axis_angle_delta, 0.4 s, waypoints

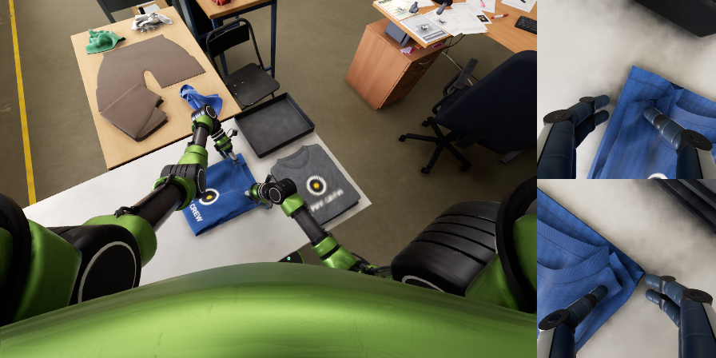R 362 35 26, 3 10 -99, -37 -92 -11, 50, tips 0 -34 145, 12 33 146, -12 33 146. L 580 171 24, -8 -8 -99, -71 -70 11, 46, tips 0 32 145, 12 -31 147, -12 -31 147. Base. Head -1 66. Camera 93 -1 880, 40 -1 -92, -2 -100 0

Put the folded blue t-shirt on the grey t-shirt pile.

right position: 0.0 0.0 -0.2; gripper: 5.1; thumb: 0.0 0.0 0.0; index: 0.0 0.0 0.0; middle: 0.0 0.0 0.0
left position: 0.0 0.0 -0.3; rotation: 0.02 -0.23 -0.97 0.5; gripper: 4.6; thumb: 0.0 0.0 0.0; index: 0.0 0.0 0.0; middle: 0.0 0.0 0.0
base: 0.0 0.0 0.0
